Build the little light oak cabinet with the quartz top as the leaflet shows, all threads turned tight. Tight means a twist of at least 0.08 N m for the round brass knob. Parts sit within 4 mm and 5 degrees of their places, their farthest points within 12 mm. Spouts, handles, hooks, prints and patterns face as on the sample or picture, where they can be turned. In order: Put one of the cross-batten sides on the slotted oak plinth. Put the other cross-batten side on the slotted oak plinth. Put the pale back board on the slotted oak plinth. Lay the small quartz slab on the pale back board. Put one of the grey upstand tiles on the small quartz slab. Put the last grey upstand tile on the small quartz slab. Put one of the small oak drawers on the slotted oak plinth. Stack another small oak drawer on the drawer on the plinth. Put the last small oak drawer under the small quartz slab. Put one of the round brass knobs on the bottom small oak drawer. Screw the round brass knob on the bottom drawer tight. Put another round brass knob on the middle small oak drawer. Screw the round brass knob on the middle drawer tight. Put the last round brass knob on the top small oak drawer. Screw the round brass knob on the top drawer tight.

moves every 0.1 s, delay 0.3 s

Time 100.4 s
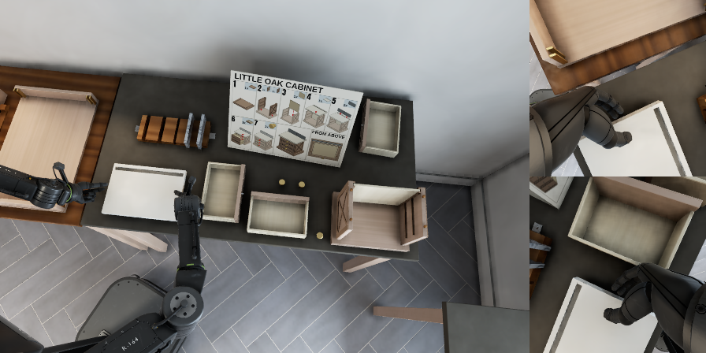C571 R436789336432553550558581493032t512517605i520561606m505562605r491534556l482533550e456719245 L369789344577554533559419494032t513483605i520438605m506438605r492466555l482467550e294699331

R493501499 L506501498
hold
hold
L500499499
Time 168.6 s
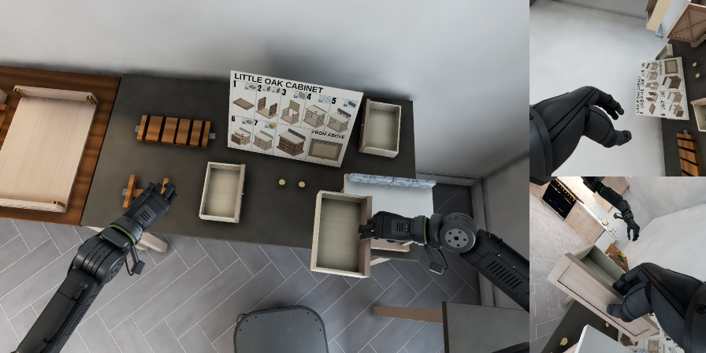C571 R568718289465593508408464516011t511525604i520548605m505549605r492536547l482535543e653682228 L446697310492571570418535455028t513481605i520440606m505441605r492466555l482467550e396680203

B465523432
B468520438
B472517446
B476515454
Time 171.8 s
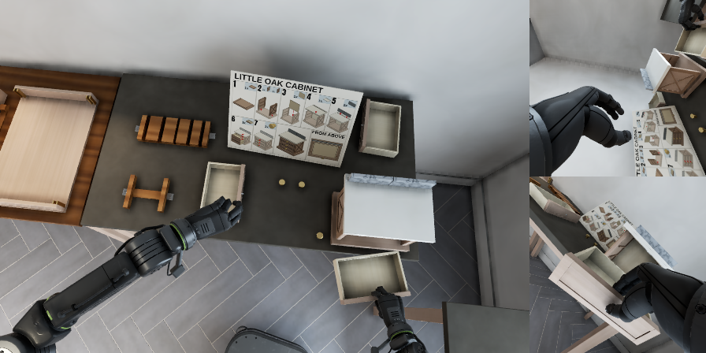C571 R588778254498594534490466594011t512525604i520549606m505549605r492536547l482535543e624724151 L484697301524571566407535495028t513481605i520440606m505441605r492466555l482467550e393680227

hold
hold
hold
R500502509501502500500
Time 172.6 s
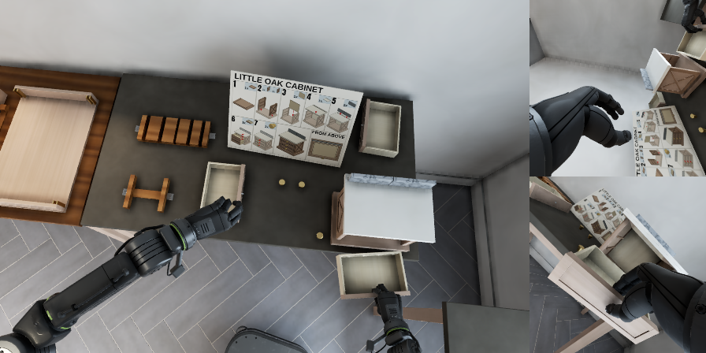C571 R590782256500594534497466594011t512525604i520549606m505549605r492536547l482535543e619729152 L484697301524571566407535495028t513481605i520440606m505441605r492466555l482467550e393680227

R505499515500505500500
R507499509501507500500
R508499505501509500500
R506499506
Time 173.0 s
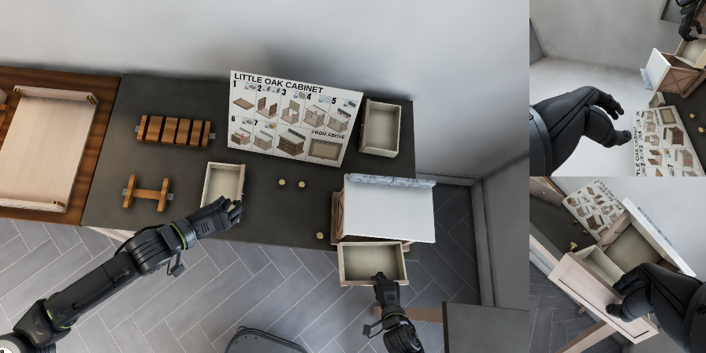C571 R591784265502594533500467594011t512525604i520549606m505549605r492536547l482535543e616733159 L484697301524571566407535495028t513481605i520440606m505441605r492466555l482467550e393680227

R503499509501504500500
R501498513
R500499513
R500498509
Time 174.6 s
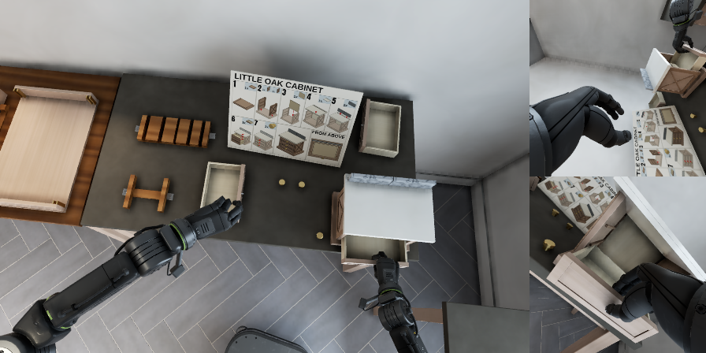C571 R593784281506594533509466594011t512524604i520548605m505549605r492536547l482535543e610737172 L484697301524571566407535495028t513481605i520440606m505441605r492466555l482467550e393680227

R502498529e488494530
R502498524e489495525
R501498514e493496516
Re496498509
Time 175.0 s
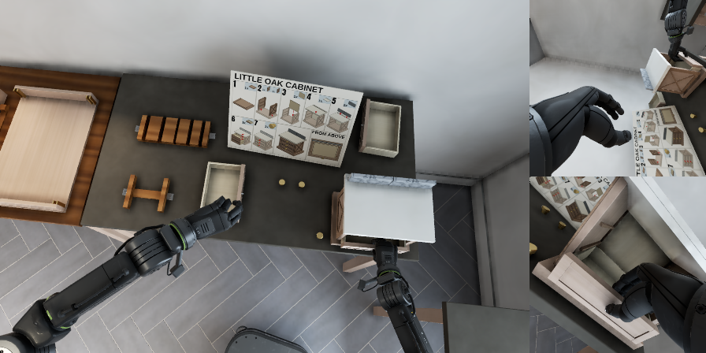C571 R593784293506594533509466594011t512524605i520548605m505548605r492536547l482535543e606735183 L484697301524571566407535495028t513481605i520440606m505441605r492466555l482467550e393680227

hold
hold
R500499499
R500499499500499500500t501511497i499495498m500496498
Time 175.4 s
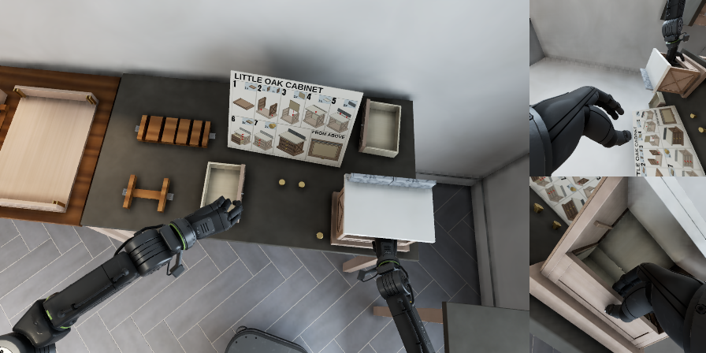C571 R594784298506594533509466594011t512524605i520547605m505548605r492536547l482535543e604733190 L484697301524571566407535495028t513481605i520440606m505441605r492466555l482467550e393680226

Rt500504499i500498499m500499499
Rt500499500i500501500m500501500
R500499499t500499500i500502500m500502500
Rt500497500i500502500m500502500
Rt500496500i500503500m500503500
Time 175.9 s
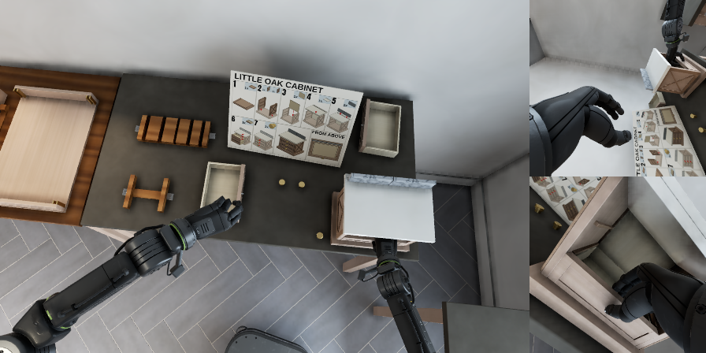C571 R594784298506594533508467594012t512523605i520548605m505548605r492536547l482535543e604733190 L484697301524571566407535495028t513481605i520440606m505441605r492466555l482467550e393680226

Rt500494500i500509500m500508500r500498502l500499503
Rt501496500i500510500m500509500r500499503
Rt501499500r500498506l501498505
Rr500500504l500500503
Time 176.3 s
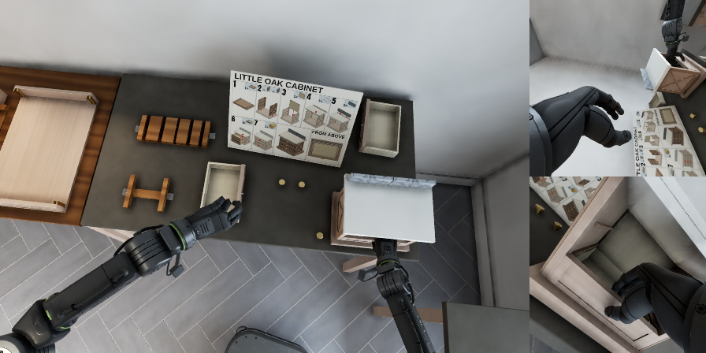C571 R593784298506594533508467594016t512521605i520550605m505550605r492536547l482535543e604733190 L484697301524571566407535495028t513481605i520440606m505441605r492466555l482467550e393680226

Rr500500502
Rr500500502l500500501
R500497498l500500501
R500489498
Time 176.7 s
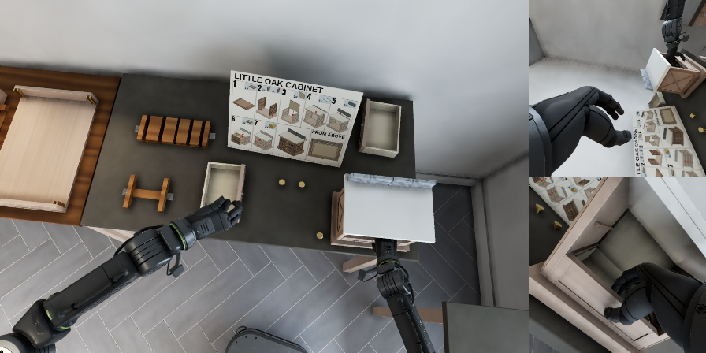C571 R594784298506594533508467594028t512518605i520559605m505559605r492535552l482534548e604733190 L484697301524571566407535495028t513481605i520440606m505441605r492466555l482467550e393680226

R500480495r500500502l500500501
R499479481l501499502
R497485465
R497492458
R497496461
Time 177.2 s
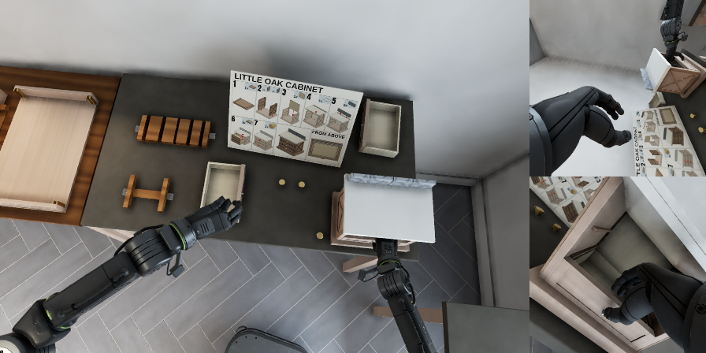C571 R593781298506594533508466594028t512519605i520560605m505559605r492534554l481534549e605732190 L484697301524571566407535495028t513481605i520440606m505441605r492466555l482467550e393680226

R498498474r500499500
hold
hold
hold
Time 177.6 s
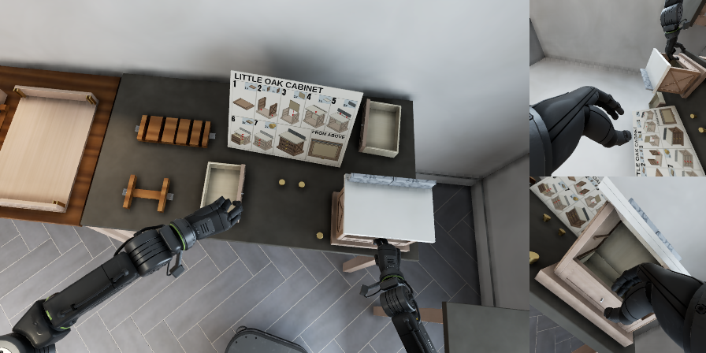C571 R593777288506594533508466594028t512519605i520560605m505559605r492534556l482533550e611733179 L484697301524571566407535495028t513481605i520440606m505441605r492466555l482467550e393680226

hold
R504493488t500501500m500501500
R507486477501499500500t500506499i499498500m500499500l500500499
R511477464501498500500t500501500i500499500l500500499
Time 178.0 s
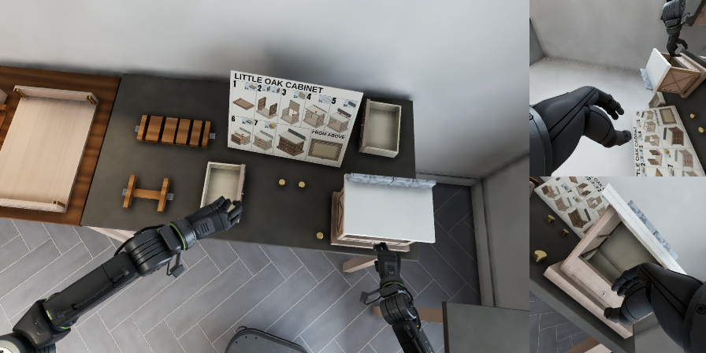C571 R592777284506594533508466594028t512519605i520560605m505559605r492533556l482533550e612734176 L484697301524571566407535495028t513481605i520440606m505441605r492466555l482467550e393680227

R513471455501497500500l500500499
R514466449500496500500l500500501
R514464447500495500500t500499500l500500501
R513462447500494499500
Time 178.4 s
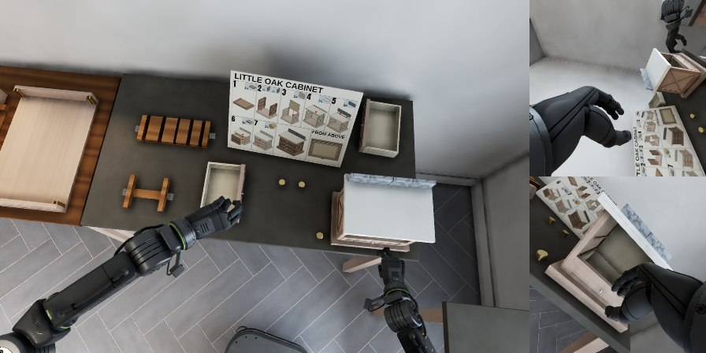C571 R594774278506594534507466594024t513522604i520558605m505559605r492533555l482533550e616732170 L484697301524571566407535495028t513481605i520440606m505441605r492466555l482467550e393680227

R513461449500494499500
R515459451500493499500
R519457454501491499500
R525455460501490499500
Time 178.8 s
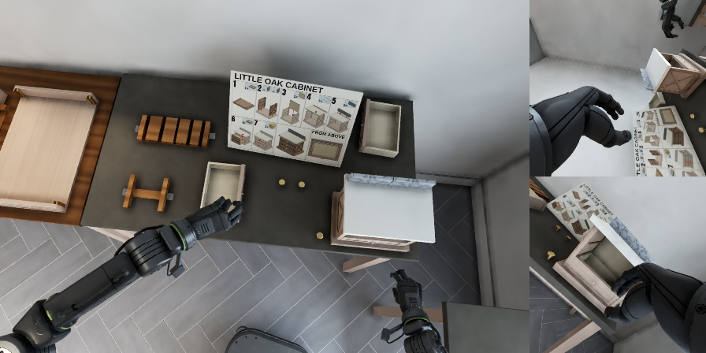C571 R598763263505594535503465594026t512520604i520558605m505558605r492533555l482533550e626720154 L484697301524571566407535495028t513481605i520440606m505441605r492466555l482467550e393680227

R531454468501489499500
R533455481500489499500
R534456492500489499500
R531454505501490499500
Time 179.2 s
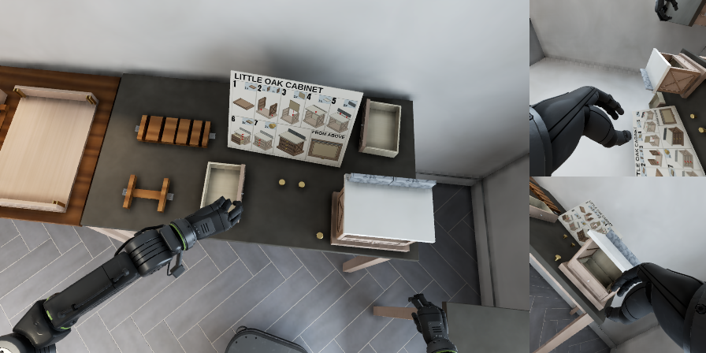C571 R604749246503593536494464593026t512520604i520558605m505558605r492533555l482533550e634696140 L484697301524571566407535495028t513481605i520440606m505441605r492466555l482467550e393680227

R528451515502491498500
R520453521502492499500
R511459521502492499500
R504471516
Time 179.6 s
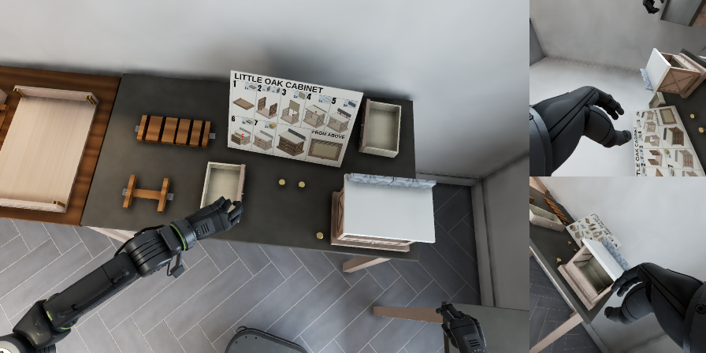C571 R616732241500593536480465591026t512520604i520558605m505558605r492533555l482533550e634676134 L484697301524571566407535495028t513481605i520440606m505441605r492466555l482467550e393680227

R501484508501497500500
hold
hold
hold
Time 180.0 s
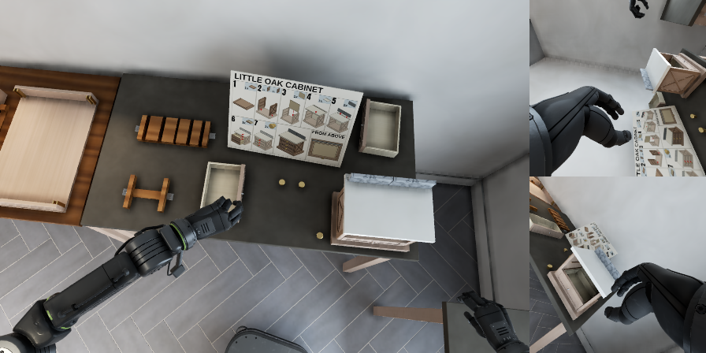C571 R621718248498593538471463589026t512520604i520559605m505558605r492533555l482533550e635683137 L484697301524571566407535495028t513481605i520440606m505441605r492466555l482467550e393680227

hold
hold
hold
R499500499
hold
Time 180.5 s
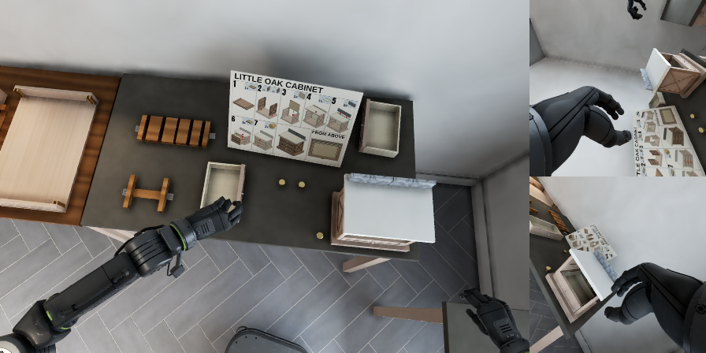C571 R621717249497592538471463588026t512520604i520559605m505558605r492533555l482533550e635685138 L484697301524571566407535495028t513481605i520440606m505441605r492466555l482467550e393680227

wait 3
Re499513501
Re498524502
Re495540504
Re492549507
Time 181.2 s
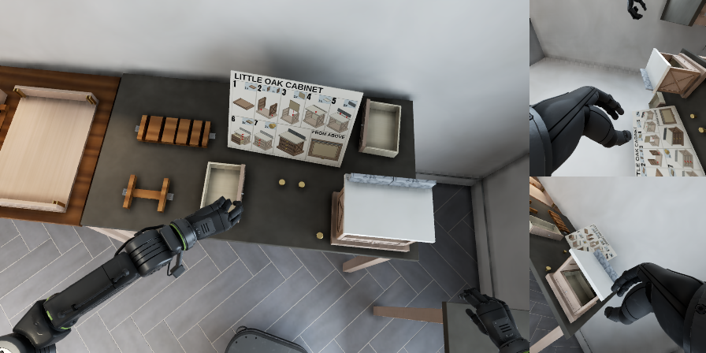C571 R621717249497592538471463588026t512520604i520559605m505558605r492533555l482533550e635686138 L484697301524571566407535495028t513481605i520440606m505441605r492466555l482467550e393680227

Re488556511
Re485557516
Re485548516
hold
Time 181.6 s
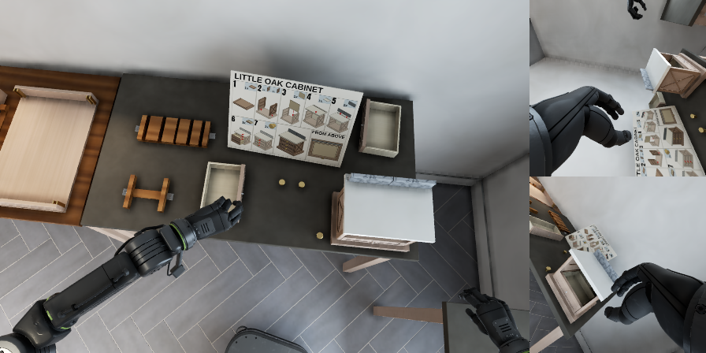C571 R621717249497592538471463588026t512520604i520559605m505558605r492533555l482533550e634696139 L484697301524571566407535495028t513481605i520440606m505441605r492466555l482467550e393680227

hold
hold
hold
B501500501
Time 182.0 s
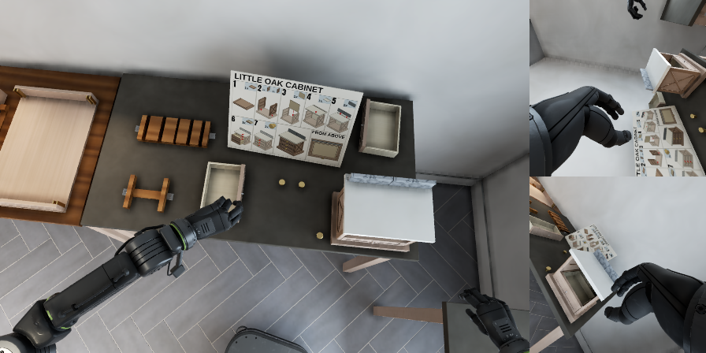C571 R621717249497592538471463588026t512520604i520559605m505558605r492533555l482533550e629713144 L484697301524571566407535495028t513481605i520440606m505441605r492466555l482467550e393680227

B504498504
B511496509
B519493515
B526491521
B532488527
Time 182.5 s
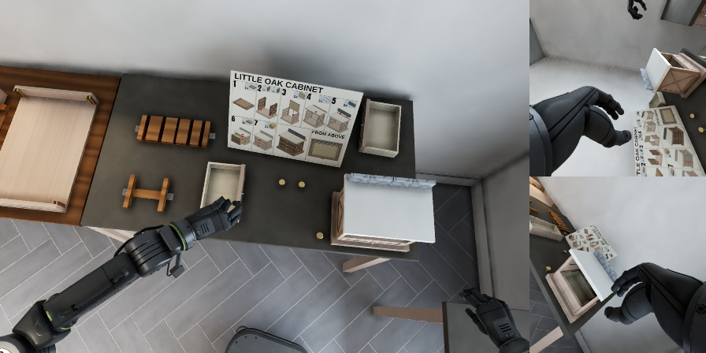C571 R621717249497592538471463588026t512520604i520559605m505558605r492533555l482533550e629713145 L484696301523571566407535495028t513481605i520440606m505441605r492466555l482467550e393680227

B538486532
B545484537
B550483541
B554481545
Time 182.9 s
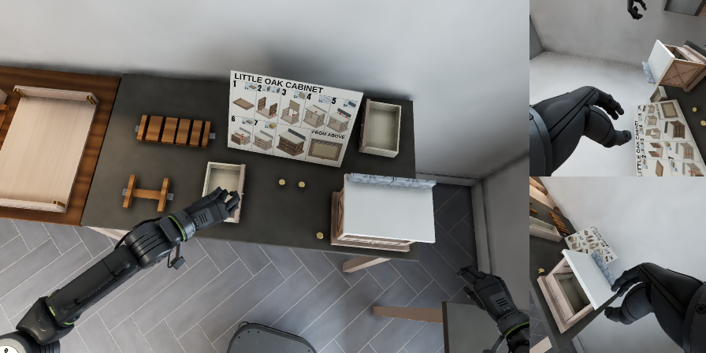C571 R622717264495592538466463586026t512520604i520559605m505558605r492533555l482533550e636713160 L482696307520571568407535490028t513481605i520440606m505441605r492466555l482467550e396680229

B557480548
B561480551
B563479553
B564479554
